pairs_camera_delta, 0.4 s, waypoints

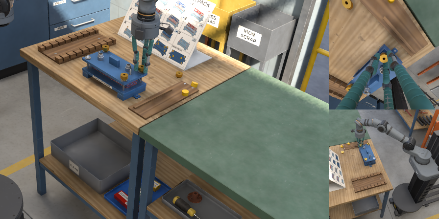R -85 -159 1718, -10 82 57, 69 47 -55, 26. Base. Camera 1812, 10 -82 -57

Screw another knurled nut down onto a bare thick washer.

position x=+1 y=-1 z=+1 rotation rx=-4.9 ry=+36.4 rz=+24.8 grip=-9
